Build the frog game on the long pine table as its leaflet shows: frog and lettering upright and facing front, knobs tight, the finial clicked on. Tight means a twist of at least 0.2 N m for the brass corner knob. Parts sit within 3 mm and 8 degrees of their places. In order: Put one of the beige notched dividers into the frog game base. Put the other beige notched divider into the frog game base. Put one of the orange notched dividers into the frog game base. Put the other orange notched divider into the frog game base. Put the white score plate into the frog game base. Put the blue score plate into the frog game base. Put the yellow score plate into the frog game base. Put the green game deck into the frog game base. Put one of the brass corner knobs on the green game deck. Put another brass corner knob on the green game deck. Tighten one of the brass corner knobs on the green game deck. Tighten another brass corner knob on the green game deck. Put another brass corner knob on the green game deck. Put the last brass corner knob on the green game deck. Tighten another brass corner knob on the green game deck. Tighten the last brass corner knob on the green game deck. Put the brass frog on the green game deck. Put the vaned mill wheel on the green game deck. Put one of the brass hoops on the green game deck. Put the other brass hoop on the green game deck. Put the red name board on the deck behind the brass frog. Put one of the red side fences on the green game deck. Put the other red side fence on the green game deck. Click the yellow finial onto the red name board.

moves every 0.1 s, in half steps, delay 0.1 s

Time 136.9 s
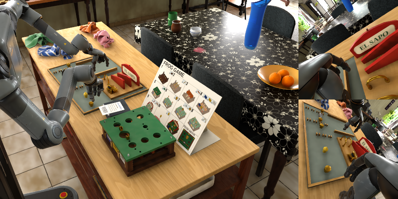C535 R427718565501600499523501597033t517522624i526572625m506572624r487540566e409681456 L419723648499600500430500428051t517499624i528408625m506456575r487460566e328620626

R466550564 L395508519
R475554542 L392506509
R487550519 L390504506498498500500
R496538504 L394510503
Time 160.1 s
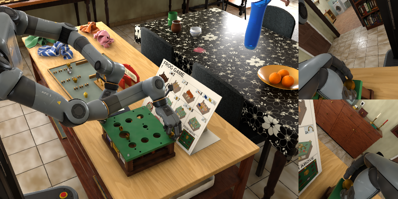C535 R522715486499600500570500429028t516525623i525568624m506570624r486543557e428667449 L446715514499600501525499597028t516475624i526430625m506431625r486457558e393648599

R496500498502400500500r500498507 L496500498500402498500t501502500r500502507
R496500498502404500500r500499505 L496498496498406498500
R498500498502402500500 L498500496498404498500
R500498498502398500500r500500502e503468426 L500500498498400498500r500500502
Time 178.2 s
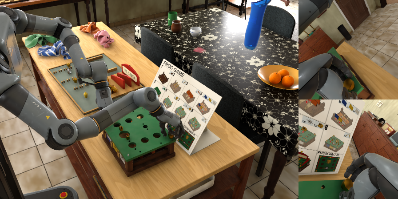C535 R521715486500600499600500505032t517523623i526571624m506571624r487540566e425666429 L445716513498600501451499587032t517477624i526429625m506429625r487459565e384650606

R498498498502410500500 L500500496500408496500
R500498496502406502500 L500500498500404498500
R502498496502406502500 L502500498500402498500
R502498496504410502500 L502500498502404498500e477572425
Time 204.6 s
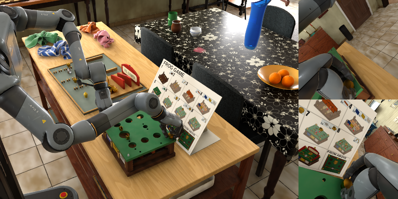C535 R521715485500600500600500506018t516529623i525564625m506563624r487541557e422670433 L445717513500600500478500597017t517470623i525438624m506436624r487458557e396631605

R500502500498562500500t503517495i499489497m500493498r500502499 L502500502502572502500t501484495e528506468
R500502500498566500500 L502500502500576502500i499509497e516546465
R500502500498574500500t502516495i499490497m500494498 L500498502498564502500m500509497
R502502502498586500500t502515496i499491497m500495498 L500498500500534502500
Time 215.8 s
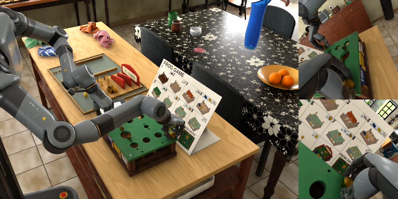C535 R522715485500600499583500556023t517531624i526572624m506569625r487540567e426663424 L446716512500600500416500555022t517469624i525432625m506431625r487460567e381656604

Rt500504500 Lt501494498i500503499m500504498
Rt500504499i500498500m500497499 Lt502482493i499510497m500511496r500500497
Rt501512495i500494499m500492497r500500497 Lt504470486i499516495m500516493
Rt501515495i499493499m500491497 Lt504468485i499517495m500517493r500500497
Rt502516494i499493498m500491497r500500497 Lr500500497
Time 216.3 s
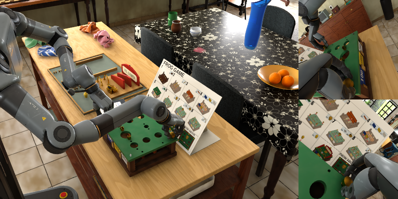C535 R522715485500600499583500556019t517534623i526571624m506568624r487540566e426663424 L445717512500600500416500555017t517466623i525433624m506432624r487460564e381656604

R500498500500506500500t502518493i499491498m500491497r500500497 L500498500500506500500r500500497
R500498500500514500500t503522491i499490498m500489496r500500497 L500498500500516500500r500500497
R500500502500532500500r500500497 L500498500500532500500r500500497
R500500502500552500500t504524490i499489497m500488495r500500497e491518519 L500498500500550500500
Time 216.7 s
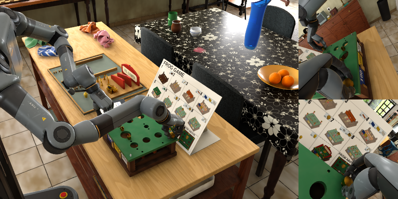C535 R522716485500600499587500549017t516535623i526570624m506566624r487540561e425665425 L445717512500600500421500562016t518466623i525434624m506433624r487460561e383653606

R502500502500570500500t506527488i499487497m500486495 L500498500500554500500t502470486m500516494r500499497
R502500502500588500500t507530486i499485496m500486494r500501497 L498498498500546502500
R500500502498572500500t509532485m500487495 L496498498500530502500
R500498504498534498500t509531485i499484496m500492497 Lt498470486m500515494r500499499
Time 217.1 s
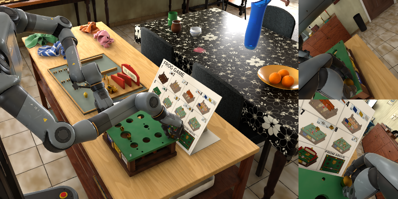C535 R522716485499600500600501503013t513536622i526569624m506561622r487540559e423669432 L446717513500600501445499584015t521465623i525435624m506434624r487459558e388643607

Ri499483495m500495498r500501499
L498498498500502500500
R502498504500500500500
Rt511530485r500501500 Lt496470486r500499500
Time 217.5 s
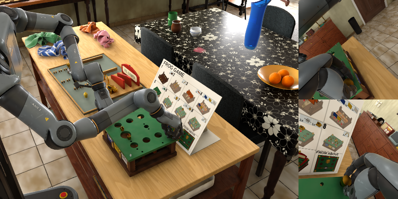C535 R522716485500600499599500488010t513538622i526570624m506558621r487542557e423670435 L446717513500600501450499586015t521465623i525435624m506434624r487458557e390641607

R504498504500514500500
R504498506500536500500m500497499
R504498506500538500500
R505498508500524500500t512529485i498482494m500500501
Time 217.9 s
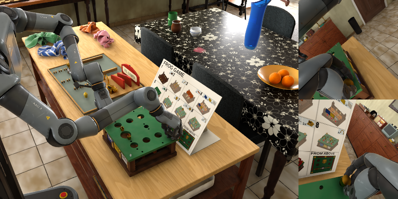C535 R521716485500600500596500471008t513538622i526570624m506556621r486543557e424670438 L446717513500600501450499586015t521465623i525435624m506433624r486457557e390641607

R505498508500510500500 Lt495471486
hold
hold
R507496508500520500500
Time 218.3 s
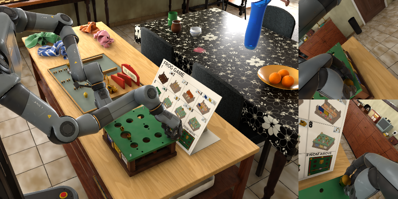C535 R521716485499600500593500464008t512539621i526569624m506556621r486543557e424670441 L445717513500600501449499586015t520465623i525435624m506433624r486457557e390641607

R507496508500536500500t514529485i498482494
R507496510500526500500t513528486i498483495m500495496
R507496508t513527487 Lt498472486i500510496m500519492
R507496508t511527487i498480494m500493497
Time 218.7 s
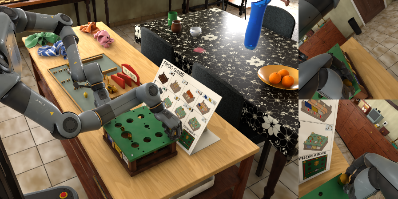C535 R521716485499600500585501448003t517542621i525568624m506553619r486543557e425670446 L445717512500600500450500587013t516464622i525438623m506431625r486457557e390641607

hold
Rt503525487i499485496
Ri499488496m500497499 Lt500473487i500505499m500521491
Rt501516491
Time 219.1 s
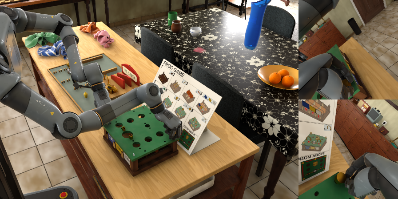C535 R522716484499600500585500448000t519554617i525562623m506549618r486543557e426669447 L445717512500600500450500587011t515463622i525442622m506429625r486457557e390641607

R501498510500506500500t498487507i500505502m500506506r500498510
R501498510500524500500t498488507m500505506
R501498510500530500500m500504505
R501500510500518500500m500500503r500500503
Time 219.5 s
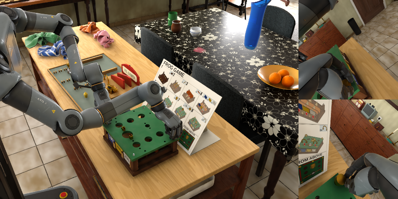C535 R522715484499600500577500436000t518551620i525567625m506551622r487541566e427668451 L445717512500600500450500587011t515463622i525442622m506429625r486457557e390641607

Rt500501499i499492498m500499500r500500499 Li500503499m500523490
Rt502514493i499485496m500493496r500500497
Rt504524485i498480493m500489492
R501502510i499484494m500489493r500500497
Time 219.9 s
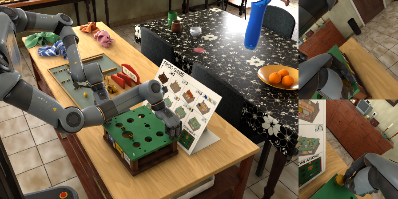C535 R522715485499600500575500434000t518553620i525562624m506549622r487541565e427668452 L445717512500600500450500587011t515463622i525442622m506429625r486457557e390641607

R500500502500500500500r500500497 L500500502500500500500
Rt504521487 Lt502474488
R502500504r500500497
hold
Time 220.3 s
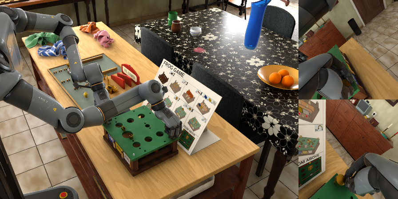C535 R522715484500600500575500433000t518554619i525561624m506547620r487541561e427668451 L445717512500600499450500587011t514463622i525442622m506429625r486457557e390641607

Rm500494497r500500497
Rt504520488m500496498 Lt502480491i500502499m500518493
R500500504t502508495i499491497m500504501r500500501 Lt500493498i500501500m500507498
Rt500485503i500502500m500516505r500500505 Lt500501500i500499500m500499500
Rt499470505i501510501m500528506r500500508 Lt500501500i500499500
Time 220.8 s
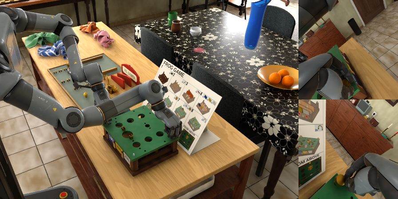C535 R522715484500600500575500433000t519554618i525563624m506546619r487541560e427668452 L445717512500600500450500587013t515464622i525441622m506428625r486457557e390641607

Rt499471505i501510501 Lt500502500i500498500m500499500
Rt498468504m500518503 Lt499502500i500497500m500499500
Rt499484501r500500501 Lt500508500i501492501m500495500r500501501
Rt499494500 Lt501512501i501487502m500493499r500501505
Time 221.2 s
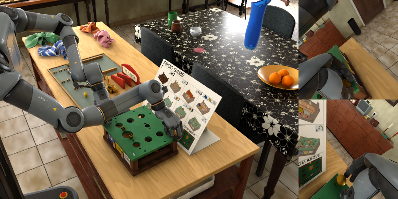C535 R522715485500600500575500434036t517520624i526572625m506572625r487541566e427668452 L445717512500600500450500587019t514467622i525438622m506425625r486457557e390641607

Rt500501500 Lt502511501i501485502r500503507
L500500500t502507501i501491501m500499499r500502507
R500500502 L502500500i500499500m500503500r500501505
R505500510 L508498499t501502500i500502500m500505500r500500503
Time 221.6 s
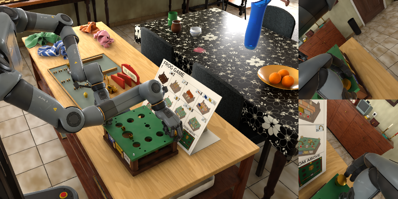C535 R522716485499600500575500434036t517520624i526572625m506573625r487541566e427668452 L445717512500600500450500587039t516478623i526424624m506421624r487460564e390641607

R509500519500500498500 L514496499m500506500
R511500519 L512496499502500500500t500501500
R511500515500498500500 L504498500502502500500
R507500510500488500500 L500500500500512500500
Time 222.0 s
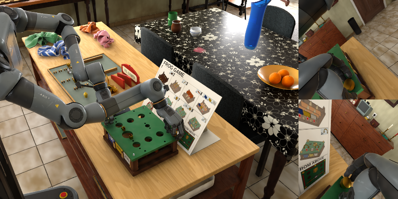C535 R524716488500600500575500434036t517521624i526572625m506573625r487541566e428666455 L447716512500600501451499587036t517479623i526427624m506427624r487460566e391640606

R502500502500476500500 L500500500500524500500
R500500498500458500500 L500500500500542500500
R498500498500440500500 L500500502500556502500e544444475
R500500496502422500500 L502500504502564502500
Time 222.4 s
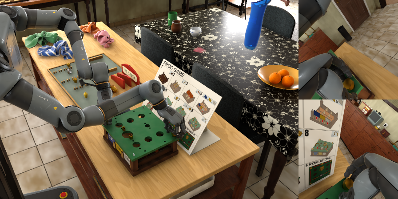C535 R525716489500600499589499454036t517521624i526572625m506573625r487541566e428667451 L447717513500600501473499596036t517479623i526427624m506427624r487460566e396633604

R500500496502408500500 L500500500500568500500
R498500498502398500500e498486418 L500498498498548502500
R498500498502392500500 L498498498498520502500
R500498498502396500500
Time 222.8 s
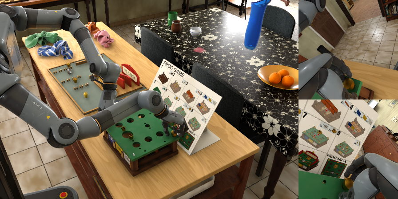C535 R525716488501600499594500534036t517521624i526572625m506573625r487541566e426666431 L448716512500600500513500599036t517479623i526427624m506427624r487460566e402631598

R500496498502404502500
R500496498502408502500
R502496498502410502500
R502496500502414502500
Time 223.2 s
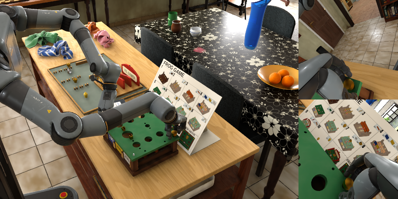C535 R525716488501600498548501587036t517521624i526572625m506573625r487541566e434655431 L447717513499600500513500599036t517479623i526427624m506427624r487460566e402631598

R500496504504446500500
R500496504502480500500
R498498500500496502500
hold
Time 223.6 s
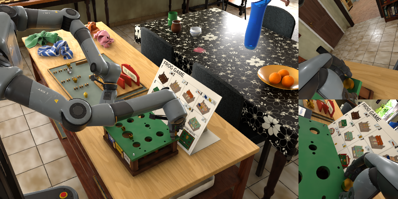C535 R525716488501600500525500597036t517521624i526572625m506573625r487541566e439651437 L447717513499600500513500599036t517479623i526427624m506427624r487460566e402631598

hold
R500500500
Rt500505500i499493500m500495500 L500500500t500496500i500504500m500504500
R500498498 L500498498
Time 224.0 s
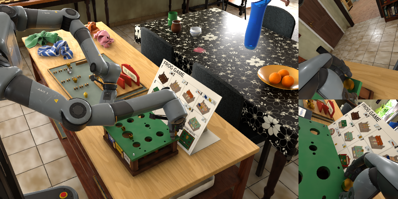C535 R525716488501600500526500597034t517522624i526571625m506572625r487541566e439651437 L447717513499600500513500599035t517479623i526427624m506428624r487460566e402631598

R500498496t500505500i499493500m500495500 L498498496m500504500
R500498496500502500500t500504500i499493500m500495500 Lt500497500i500504500m500504500
Rt500504500i500498499m500495500 Lt500497500m500504500
Rt500504500i500498499m500495500 L500500500500502500500t500497500i500503500m500504500
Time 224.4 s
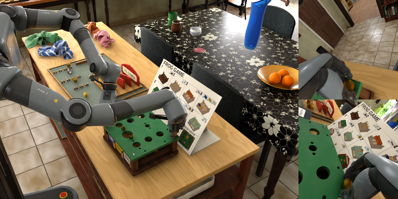C535 R525715488501600500526500596022t517527624i525565626m506566625r487541566e439651437 L447716512499600500513500599025t517474623i525432624m506433624r487460566e402631598

R500500498500502500500t500505500m500499500 Lt500497500i500503500m500504500
R500500498500504500500t500505499i500494499m500497499 L500500500502504500500t500497500i500503500m500499500
R500500498500506500500t502518494i499487496m500490495r500500498 L500500500502506500500t500497500i500504500
R500500498500508500500t504529488i498481494m500483492r500500497 L500500500500508500500t500501500i500504500
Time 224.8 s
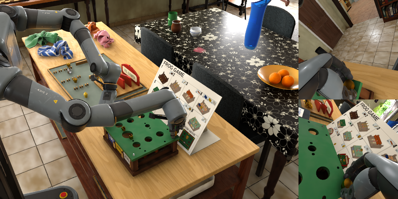C535 R525715488501600500529500596019t517530624i525565625m506565625r487541566e438651436 L447716512500600501516499599021t517472623i525435624m506433624r487460566e403631597

R500500498500508500500t504533485i498479492m500482491 L500500500498508500500t501491498i500504499m500506499r500500499
Ri498479492m500482491r500500497 Lt502479493i499509497m500511496r500500497
R500500498500502500500m500482492r500500497 Lt503469488i499514495m500515494
Rt505532486 Lt502477491i499511496m500511495r500500497
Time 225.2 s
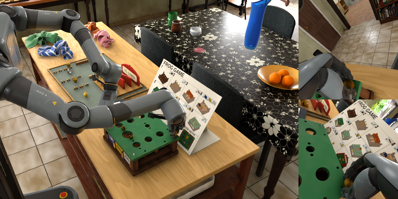C535 R525716488500600500533500595017t516531623i525564625m506564624r487541562e437652435 L447716512499600500520500598017t517469623i525437624m506436624r487460564e403632597

Rr500500497 Lt502477492i499511496m500512496r500500497
hold
L500498498r500500497
Rr500501498
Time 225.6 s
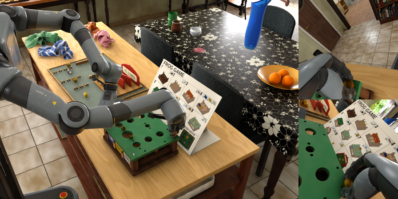C535 R525716488500600500533500595017t516531623i525564625m506564625r487541559e437652435 L447716512499600500520500598017t517469623i525437624m506436624r487460561e403632597

L502498498m500512495r500499497
hold
Rr500501498 Lt503476491i499512496m500513495r500499498
Lt503472489i499514495m500514494r500499499
R502500498500502500500 L500498498502504500500t504468486i499516494m500517492r500499499
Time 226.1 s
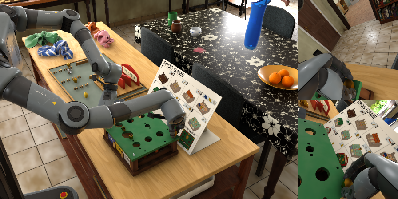C535 R525716488500600500533500595017t516531623i525564625m506564625r487542557e437652435 L447716512499600500520500598017t517469623i525437624m506436624r487459558e403632597

R502500498498522500500 L502498498502522500500r500499499
R502500498498544500500 L502498498500542500500t503470487i499515495m500516493r500499499
R502502498498560500500 L502498498500558500500t501476491i499512496m500512495
R502502496500568498500t509532486 L500498500500566500500t500473489i499514495m500513494e530506448
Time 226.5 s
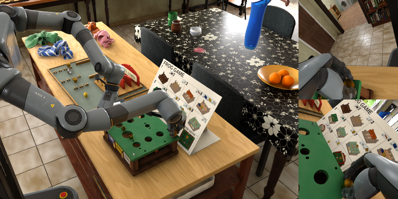C535 R525715488500600499552501585016t513531623i525563625m506564625r486542556e433656429 L448716512500600500541500591015t520469623i525436624m506437624r486457556e406635591

R504500496500548498500 L500498500500546502500t498470487i499516494m500514493
Rt514533485i499483494m500481491 Lt497469486i499516494m500515493
L500498498502504500500m500516493
Lt496470486
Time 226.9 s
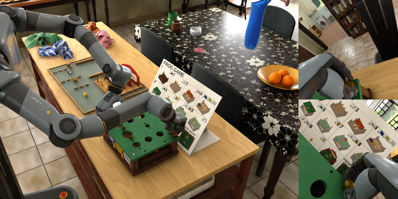C535 R524715489500600500572500569016t510531623i525561624m506564625r486542556e431658427 L448716512499600500563501578014t522468623i525437624m506437624r486457556e408635586

Rt516534485 Lt498475490i499513495m500513494
L502498498500500500500t498490497i500505499m500505498
L502498498500498500500t500501500i500499500m500499500
R504500494t517534484 L502498498500496500500i500499500
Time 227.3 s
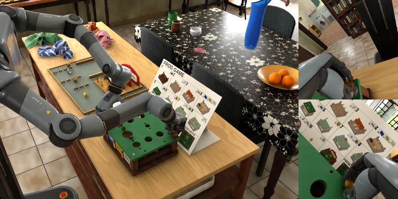C535 R524715489500600500572500569016t510531623i525561624m506564625r486542556e431658427 L448716512499600500563500578015t523468623i525437624m506437624r486457556e408635586

L502498498500492500500t499501500i500498500m500498500
L502500498500482500500t499501500i500498500m500498500
L500500498500470500500t499505500i500495500m500495500r500500501
Rt502529487m500480491 L500500498500446500500t496507500i501494500r500501505
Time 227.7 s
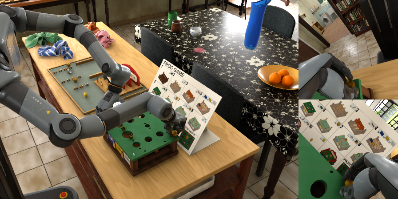C535 R524715489500600500572500569013t523534622i525560624m506564625r486542556e431658427 L448716512500600500556500583020t523471623i525434624m506434624r486457556e407635588

Rt493520491i499486494m500484493 L500500498502428500500t495506500i500496500e474474552
R499498488500502500500i499485494m500484493 L496498498500448500500t496503500r500501505
Rt492514494i499484494 L496498496498480500500r500501505
R499500486 Lt499500500r500501505
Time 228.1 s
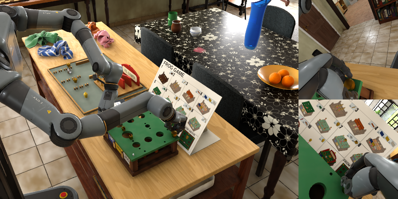C535 R525715490501600500573499568000t528551616i524557624m506559624r486542556e431659427 L448716513499600501517500599031t518477623i526429624m506430624r487458562e403631597

R499502486t494514493i498482493m500484492 Lr500501504
Rm500483492
Rt494515492i498481492
R499502488
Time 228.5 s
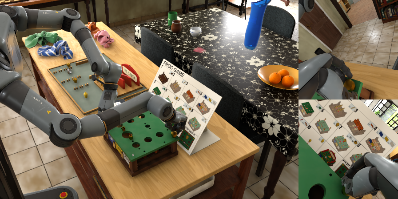C535 R525715490501600500573499568000t528551617i524558625m506557624r486542556e431659427 L448716512499600500516500599032t517477623i526429624m506430624r487460567e403631597

Ri498480492m500483491 L498498496
hold
Rt494515492
Ri498479491 L498500496
Rt495516491
Lt500496500i500504500m500505500
R497504486m500484491
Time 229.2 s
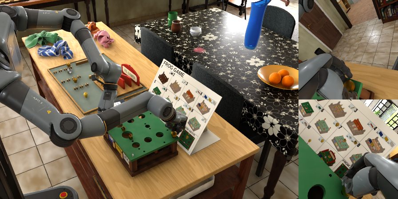C535 R525715490501600500573499568000t527552617i524558625m506556624r486542556e431659427 L447716512499600500517500599031t517477623i526429624m506430624r487460567e403631597

Lt500496500i500504500m500505500
Lt500496500i500504500m500505500
Ri498478491 Li500504500m500505500
Lt500502500i500504500m500502500
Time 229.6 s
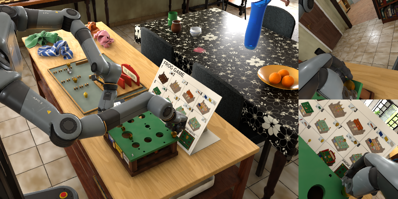C535 R525715489501600500573499568000t527552617i525558625m506556624r486542556e431659427 L447716512499600500517500599022t517474623i525434624m506435625r487460567e403631597

Li500504500m500499500
Li500504500
Rt495516491 Lt500499500i500499500m500501499
Lt500488498i500504499m500506498r500500499
Lt501482496i499507498m500510497r500500497
Lt501482495i499508497m500509497
Lt502480494i499510497m500511496r500500497
